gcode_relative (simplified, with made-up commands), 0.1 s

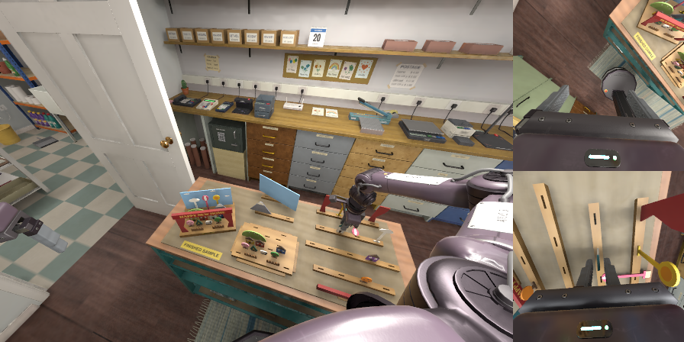R 358 -541 84, 0 0 -100, 76 -65 0, 21. L 418 344 431, 0 0 -100, -1 -100 0, 110. Base. Head -22 42. Camera 120 -21 777, 69 -28 -67, -38 -93 0

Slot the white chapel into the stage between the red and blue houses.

T1 G91 G1 X0.0 Y-0.3 Z-0.6 A0.0 B0.0 C0.0 S0.0
